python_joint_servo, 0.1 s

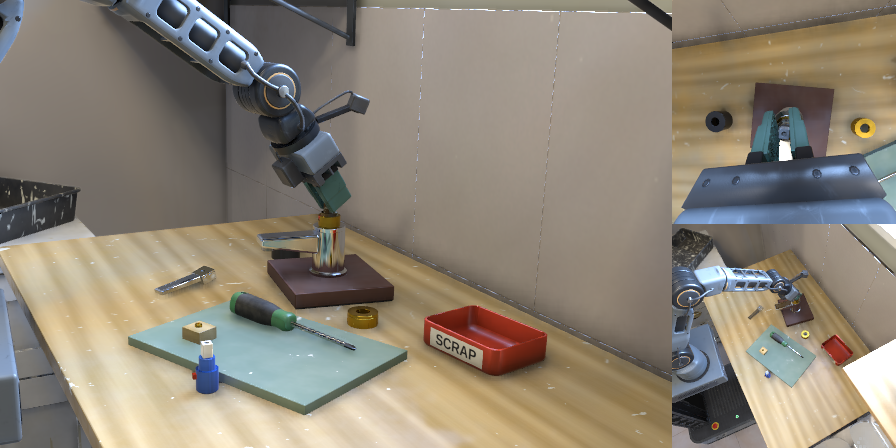R joints -9 24 100 -1 21 1, 622 91 986, 56 9 -82, 15 -99 0, 15. Torso joints 467. Camera 154 -977 1244, 39 89 -25, 92 -40 2
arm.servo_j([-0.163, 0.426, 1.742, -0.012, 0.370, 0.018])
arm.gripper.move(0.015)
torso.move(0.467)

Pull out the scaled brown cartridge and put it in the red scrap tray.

arm.servo_j([-0.163, 0.389, 1.725, -0.013, 0.413, 0.020])
arm.gripper.move(0.008)
torso.move(0.468)
